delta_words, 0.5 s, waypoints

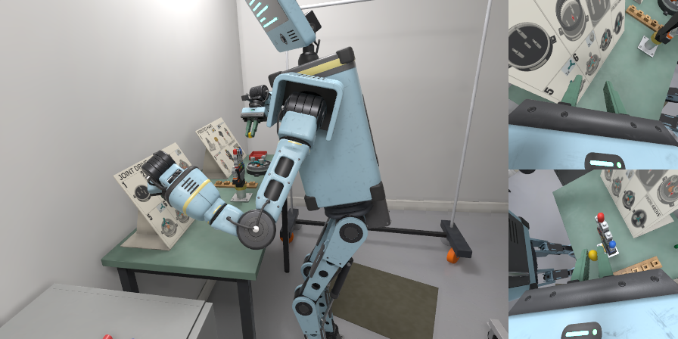R -37 272 1252, -25 76 -60, -91 3 41, 16. L -294 383 888, -11 71 69, 99 0 16, 41. Base. Camera 1354, -2 33 94, 100 7 0

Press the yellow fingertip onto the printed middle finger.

R left 20 near 80 tipnear 3 ccw 11 tipleft 3 close 16 L down 1 away 1 cw 1 B500500500
